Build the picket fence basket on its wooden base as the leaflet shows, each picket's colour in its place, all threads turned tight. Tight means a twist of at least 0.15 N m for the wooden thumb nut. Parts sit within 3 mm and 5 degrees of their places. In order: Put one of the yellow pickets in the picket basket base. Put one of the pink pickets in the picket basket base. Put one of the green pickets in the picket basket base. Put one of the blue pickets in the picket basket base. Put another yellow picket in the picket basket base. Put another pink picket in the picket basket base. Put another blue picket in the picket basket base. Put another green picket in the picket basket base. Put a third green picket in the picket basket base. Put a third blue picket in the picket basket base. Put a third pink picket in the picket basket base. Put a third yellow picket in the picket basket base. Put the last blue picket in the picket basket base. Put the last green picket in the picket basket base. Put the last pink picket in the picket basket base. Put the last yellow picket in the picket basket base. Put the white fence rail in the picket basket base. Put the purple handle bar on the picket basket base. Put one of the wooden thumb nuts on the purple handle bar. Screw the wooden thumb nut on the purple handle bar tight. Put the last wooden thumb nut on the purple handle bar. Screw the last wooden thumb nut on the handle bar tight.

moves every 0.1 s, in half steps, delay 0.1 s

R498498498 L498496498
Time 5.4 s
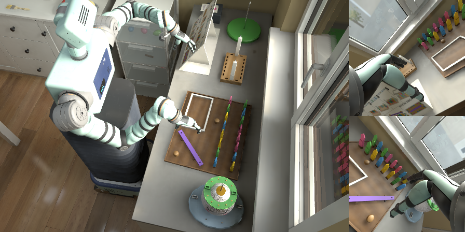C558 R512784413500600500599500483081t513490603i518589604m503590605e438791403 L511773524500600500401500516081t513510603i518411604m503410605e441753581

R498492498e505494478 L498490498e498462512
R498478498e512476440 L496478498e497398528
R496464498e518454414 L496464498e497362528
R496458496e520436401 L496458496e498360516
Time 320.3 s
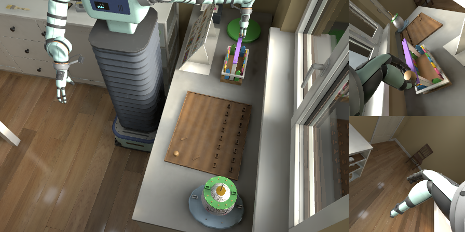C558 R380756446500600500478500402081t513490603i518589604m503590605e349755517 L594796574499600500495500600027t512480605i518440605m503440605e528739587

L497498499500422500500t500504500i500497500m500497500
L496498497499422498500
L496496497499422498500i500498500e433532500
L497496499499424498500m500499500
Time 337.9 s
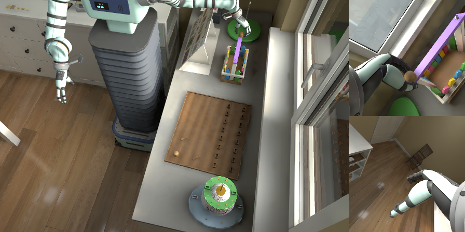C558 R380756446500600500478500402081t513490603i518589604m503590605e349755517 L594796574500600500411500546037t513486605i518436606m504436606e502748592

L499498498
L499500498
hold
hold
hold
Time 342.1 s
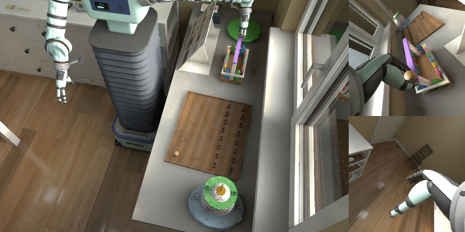C558 R380756446500600500478500402081t513490603i518589604m503590605e349755517 L594796575500600500499500600029t515482605i516441606m503440606e527737589

Lt499502500i501497500
Lt499500500i501500500
hold
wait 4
L496494500
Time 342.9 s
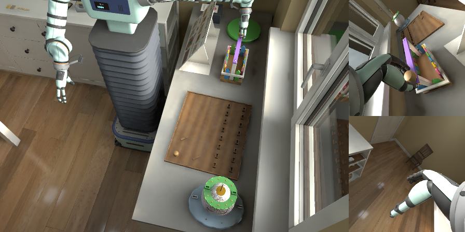C558 R380756446500600500478500402081t513490603i518589604m503590605e349755517 L594796575500600500499500600037t513485605i518436605m503436605e527737589

hold
hold
hold
L497496499500496500500
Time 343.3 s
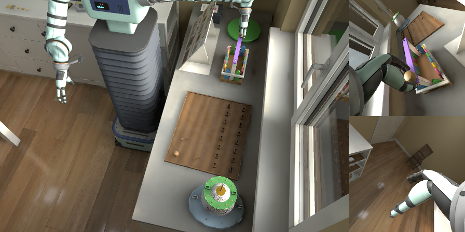C558 R380756446500600500478500402081t513490603i518589604m503590605e349755517 L594796575500600500499500600037t513485605i518436605m503436605e527737590

L499496498500490500500
L497496499500468500500
L497496499500446500500
L497496499500438500500
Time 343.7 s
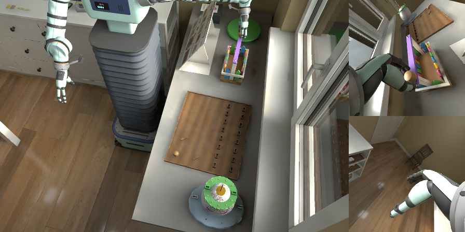C558 R380756446500600500478500402081t513490603i518589604m503590605e349755517 L594796575499600501481499598037t513485605i518436605m503436605e524738591

L497496499499438498500
L497496499499436498500
L499496498499436498500e448522504
L499496498499438498500
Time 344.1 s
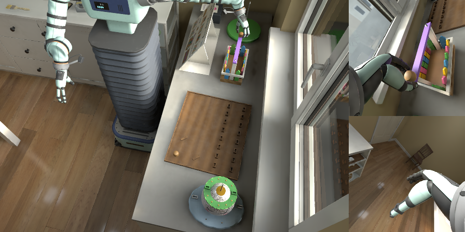C558 R380756446500600500478500402081t513490603i518589604m503590605e349755517 L594796575499600500437499577037t513485605i518436605m503436605e511742595

L497498499500442500500
L496498497500464500500
L498496496499488498500
hold
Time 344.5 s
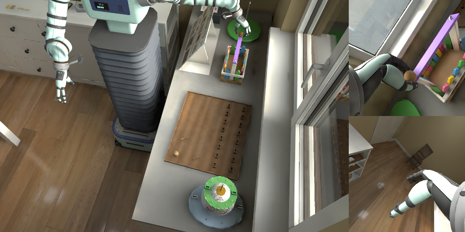C558 R380756446500600500478500402081t513490603i518589604m503590605e349755517 L594796574500600500414500552037t513485605i518436605m503436605e504745595

hold
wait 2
Lt499495500i500505500m500505500
L497496499500502500500
Lt500495500i500505500
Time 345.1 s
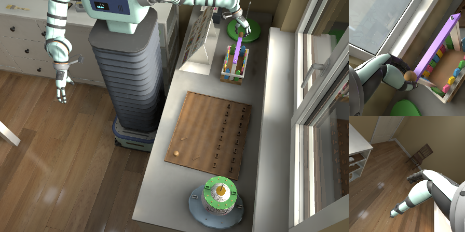C558 R380756446500600500478500402081t513490603i518589604m503590605e349755517 L594796574500600500414500552032t513483605i518438605m503439605e503745595

L497498499500502500500t500495500i500505500m500505500
Lt500496500i500505500
L497496499500502500500t500498500i500501500m500499500
L498496501500504500500t501490497i500507498m500503499
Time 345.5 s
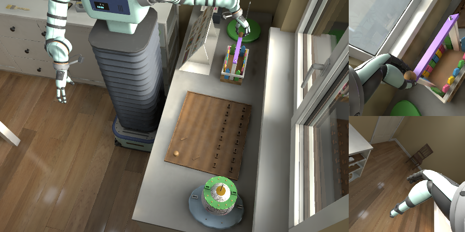C558 R380756446500600500478500402081t513490603i518589604m503590605e349755517 L594796574500600499415500553025t513479605i518442606m503442605e504745595

L498496501500508500500t502479493i499514495m500507497
L497496499500530500500t503472489i499520493m500510497
L497496499502554499500m501509497e536486500
L498494501500566500500t503473489i499520493m501510497
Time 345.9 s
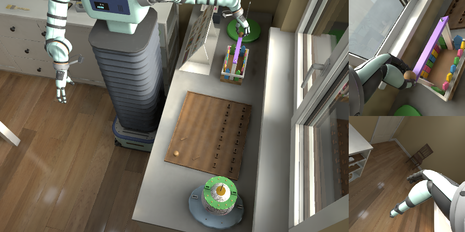C558 R380756446500600500478500402081t513490603i518589604m503590605e349755517 L594796574500600500426500567021t513477604i517443605m503443605e506744595

L498494501500564500500
L497494499500538500500t502473489
L497494499500512500500
hold
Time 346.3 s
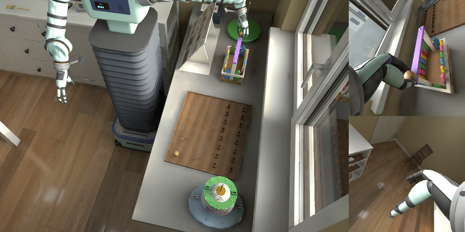C558 R380756446500600500478500402081t513490603i518589604m503590605e349755517 L594796575500600499454501589021t514477604i516443605m503444605e514740594

hold
L497494499503528501500
L497496499503558501500
L498496501500568500500
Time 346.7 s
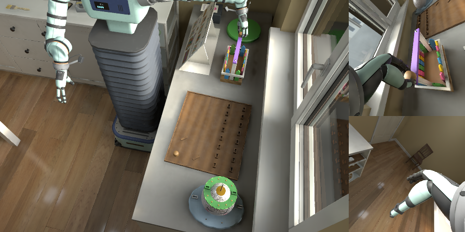C558 R380756446500600500478500402081t513490603i518589604m503590605e349755517 L594796575500600500469500595021t514477604i516443605m503444605e517739594

L497494499500564500500
L497494499500538500500
Lt500472489i501520493
L497494499503502501500
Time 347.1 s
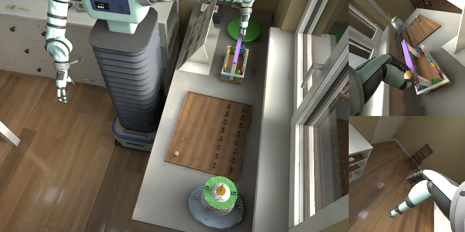C558 R380756446500600500478500402081t513490603i518589604m503590605e349755517 L594796575500600499505501600021t514477604i516443605m503444605e528735590

hold
hold
Lt501479492i498514495m500507497
Lt500492498i499505499m500503499
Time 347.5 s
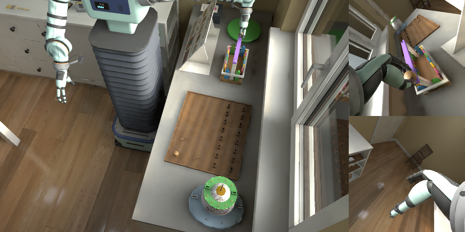C558 R380756446500600500478500402081t513490603i518589604m503590605e349755517 L594796575499600500505500600021t512478604i519444605m503444605e529735589

Lt501500500i500499500m500499500
Lt501501500i501499500m500499500
Lt500501500i500498500m500498500
L497496499t500502500i500498500m500498500
Lt500506500i500495500m500495500
Lt500506500i499494500m500495500
Lt500504500i499496500
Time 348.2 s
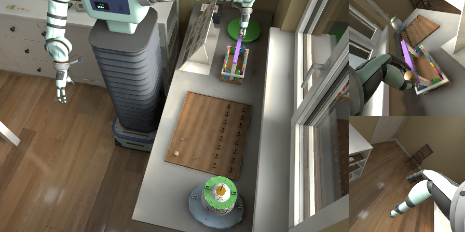C558 R380756446500600500478500402081t513490603i518589604m503590605e349755517 L594796575499600500505500600029t512482605i519440606m503440605e529735589

Li499499500
hold
hold
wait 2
L497496499500496500500
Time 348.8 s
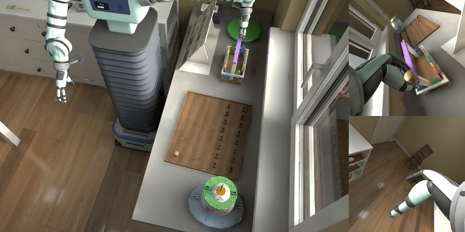C558 R380756446500600500478500402081t513490603i518589604m503590605e349755517 L594796575499600500505500600037t512486605i518436606m503436605e529735589

L497496499500490500500
L497498499499468498500
L497498499499444498500e447526520
L497496499500432500500
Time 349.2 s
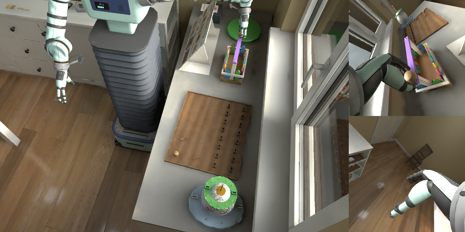C558 R380756446500600500478500402081t513490603i518589604m503590605e349755517 L594796575500600500487500599037t512486605i518436606m503436605e525736591

L497496499500426500500
L497496499499424498500
L496498497499424498500e438522506
L498496496499430498500
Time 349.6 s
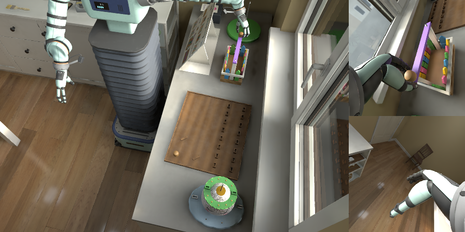C558 R380756446500600500478500402081t513490603i518589604m503590605e349755517 L594796575499600500436499577037t512486605i518436606m503436605e511741595

L499496498499438498500
L499498498499462498500
hold
hold
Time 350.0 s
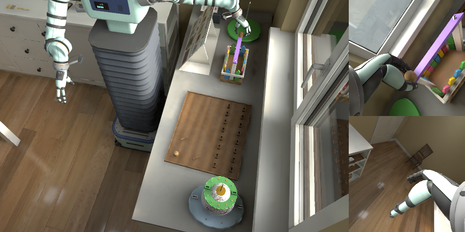C558 R380756446500600500478500402081t513490603i518589604m503590605e349755517 L594796575500600499412500548037t512486605i518436606m503436605e503744595

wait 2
L497496499t500496500i500504500m500503500
L497496499501502502500t500494500i500506500m500505500
Li500506500m500505500
L497496499500502500500t500495500i500506500m500505500
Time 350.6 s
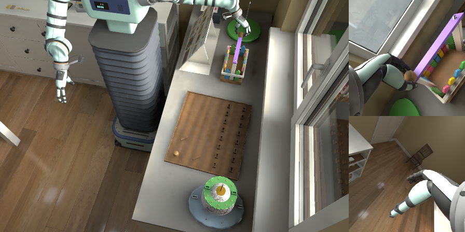C558 R380756446500600500478500402081t513490603i518589604m503590605e349755517 L594796575500600500413500549031t512483605i518440606m503439605e503744595

Lt500496500i500501500m500505500
L497496499500502500500t500495500m500505500
L497496499500504500500t501490498i499509498m500503499
L497496499502508499500t502480493i499517495m501506497
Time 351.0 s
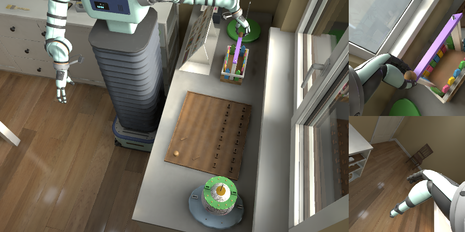C558 R380756446500600500478500402081t513490603i518589604m503590605e349755517 L594796574499600500413500550025t513479605i518441606m503443606e503744596

L497496499500530500500t502480493e516496501
L498496501500556500500t502479493i499518495m501508497
L498496501500566500500i499518494
L497496499500562500500t501477492i499519494m500509497
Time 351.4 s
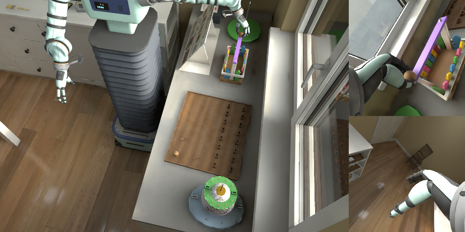C558 R380756446500600500478500402081t513490603i518589604m503590605e349755517 L594796575500600500428500569022t513477604i518443606m503443605e507742596

L497496499500540500500t501474490i499520493m500509497
L497494499500514500500t501473489i499521492m500509497
L496494500t501471488i500522492m501509497
hold
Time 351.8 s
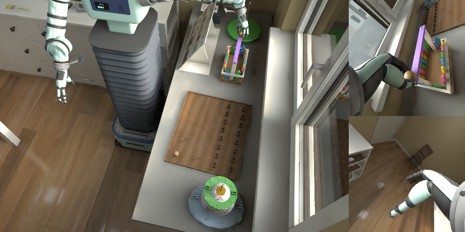C558 R380756446500600500478500402081t513490603i518589604m503590605e349755517 L594796575500600500451500587021t514477605i516443606m503444605e514740595

Lt500471488
Lm501510496
L497496499500516500500
L498496501500544500500
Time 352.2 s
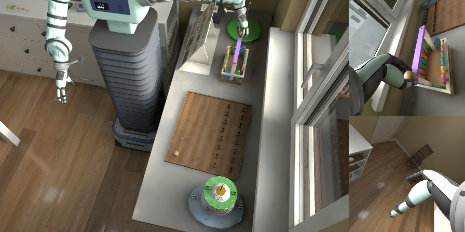C558 R380756446500600500478500402081t513490603i518589604m503590605e349755517 L594796575500600500451500587020t514477604i521445606m503444605e514740595

L498496501502562499500
L498496501502568499500
L498494501501552502500
L497494499501524502500
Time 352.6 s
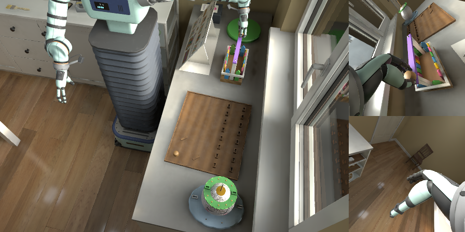C558 R380756446500600500478500402081t513490603i518589604m503590605e349755517 L594796575500600500484500599020t514477604i521445606m503444605e524736592

L497494499
hold
hold
L497496499502498499500t499485495i497511496m501505498
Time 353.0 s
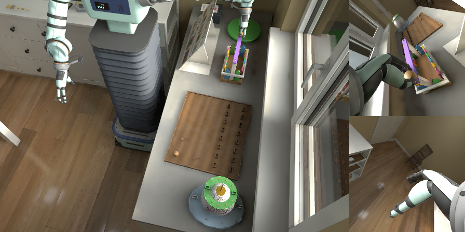C558 R380756446500600500478500402081t513490603i518589604m503590605e349755517 L594796575500600500501500600020t515477604i521445606m503444605e528735591

L497496499502490499500t501500500i500501500m500501500
L497494499500470500500t500501500i500499500m500499500
L497496499500448500500t500501500i501499500m500498500e450520516
L497496499500438500500t500501500i500498500m500498500
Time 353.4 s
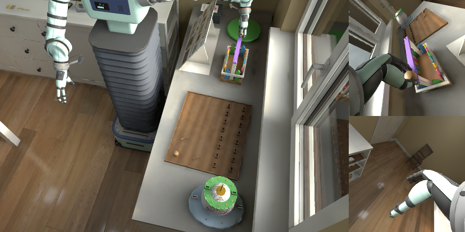C558 R380756446500600500478500402081t513490603i518589604m503590605e349755517 L594796575499600500489500599023t515479605i521444606m503443605e524736592

L497496499499436498500t500502500i500498500m500498500
L497498499499436498500t499507499i499492499m500492499
L497498499500436500500t498506500i498494500m501494500
L499496498500438500500t498504500i498496500m501497500e453516505
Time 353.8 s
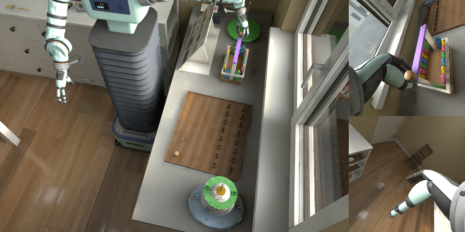C558 R380756446500600500478500402081t513490603i518589604m503590605e349755517 L594796575499600500444499583030t515482605i521440606m503439605e512740596

L499496498499442498500i498499500
L498496496499464498500t499500500
L496496497499488498500
L497498499
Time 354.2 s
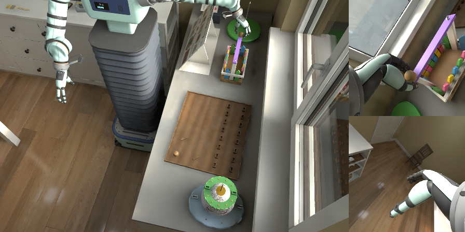C558 R380756446500600500478500402081t513490603i518589604m503590605e349755517 L594796575500600500416500554037t513486605i518436606m504436605e504743597

Li500501500
hold
hold
Lt500495500i500506500m500505500
L497496499500502500500
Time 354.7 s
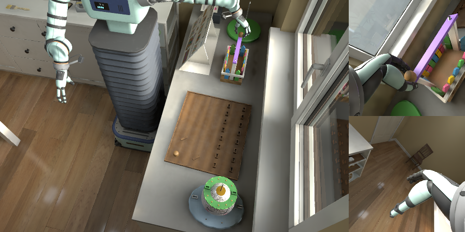C558 R380756446500600500478500402081t513490603i518589604m503590605e349755517 L594796575500600499416500554036t513485604i518437606m504436605e504743596

Lt500495500i500506500m500505500
L498496501500502500500t500496500i500506500m500505500
Lt500496500i500502500m500505500
L497498499502502499500t500496500m500501500
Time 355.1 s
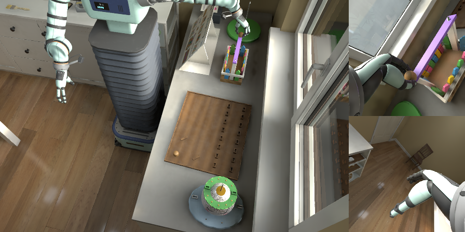C558 R380756446500600500478500402081t513490603i518589604m503590605e349755517 L594796575500600499416500555025t513480605i518442606m504442606e504743597

L496498500502504499500t500495499i499507498m500502499
L496496500500508500500t501484496i499514496m500506498
L498496501501530502500t502475491i499521493m500510496
L498496501501556502500t503472489i499523492m500511496
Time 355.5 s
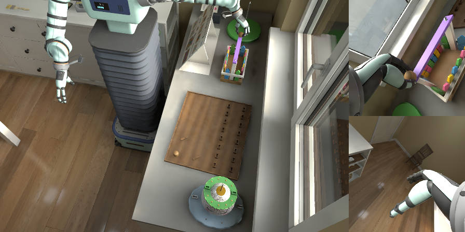C558 R380756446500600500478500402081t513490603i518589604m503590605e349755517 L594796575500600500420500560022t513478604i518443606m503443605e504742597

L498496501500566500500i498523491m501511496
L498496501499564498500t499473489
L496494502500540500500
L498494501500514500500t495473489i503523491
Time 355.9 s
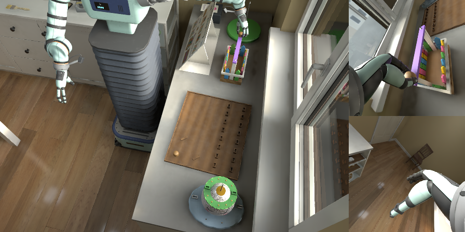C558 R380756446500600500478500402081t513490603i518589604m503590605e349755517 L594796574500600500455500589020t519476604i513444605m503445605e514739596

hold
Lt494473489
Lt497479492i498512495m501509496
Lt500501500i499493503m500504499
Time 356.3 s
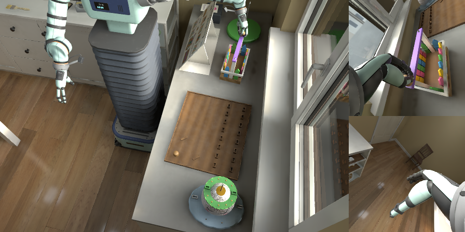C558 R380756446500600500478500402081t513490603i518589604m503590605e349755517 L594796575500600500457500590003t515467602i519460600m504444605e515738596

L500498500t505513503i501489504m499494502
Lt503517504i501484504m499488503
Lt500517503i500483502m500487501
Lt498511501m500491500
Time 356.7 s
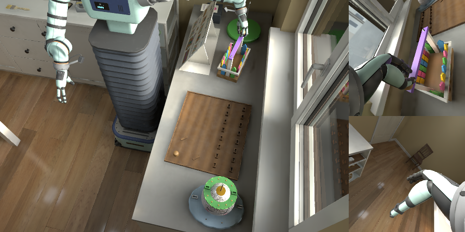C558 R380756446500600500478500402081t513490603i518589604m503590605e349755517 L594796575500600500457500590015t516474603i519449605m503445605e515738596

Lt498506500i498494500
Lt498503500m500499500
Li499499500
hold
hold
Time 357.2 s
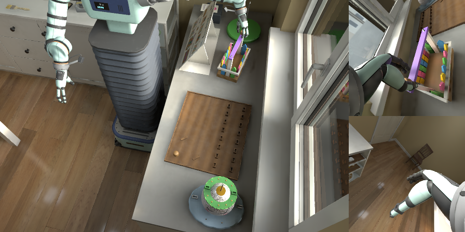C558 R380756446500600500478500402081t513490603i518589604m503590605e349755517 L594796575500600500457500590037t513485604i518437605m503436605e515738596

hold
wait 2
L497486499
L497474499e497496504
L497470499
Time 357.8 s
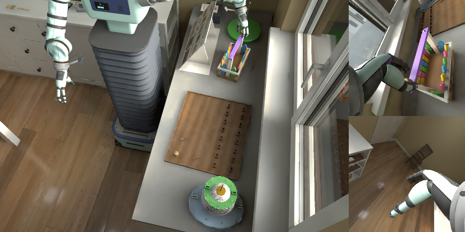C558 R380756446500600500478500402081t513490603i518589604m503590605e349755517 L594794575500600500457500590037t513485604i518436605m503436605e515738596

L497470499
L497472499
L499474498
L499484498
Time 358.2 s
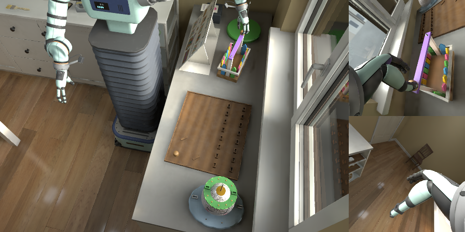C558 R380756446500600500478500402081t513490603i518589604m503590605e349755517 L594789575500600500457500590037t513485604i518436605m503436605e514736598

hold
L497496499
hold
L498496501t500501500i500498500m500498500
L504498507
L510498515e513506489
